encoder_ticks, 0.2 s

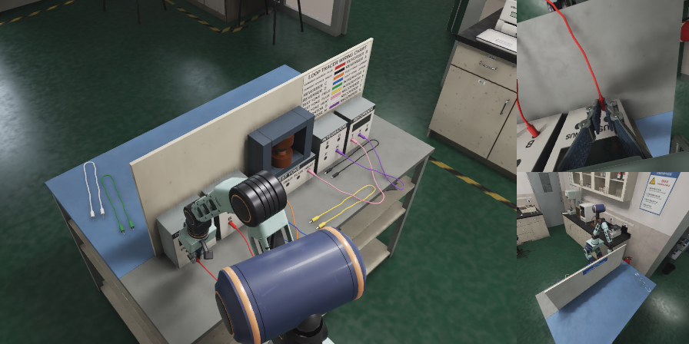R joints 6 20 4 122 -1 25 -1, 485 -22 905, 22 0 -98, 1 100 0, 11. Torso joints 332. Base. Camera -254 390 2096, 52 -49 -70, -68 -73 0
2121,2274,2089,3442,2035,2335,2033,11,332,0,0,2048

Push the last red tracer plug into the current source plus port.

2120,2286,2088,3421,2034,2343,2034,6,332,0,0,2048
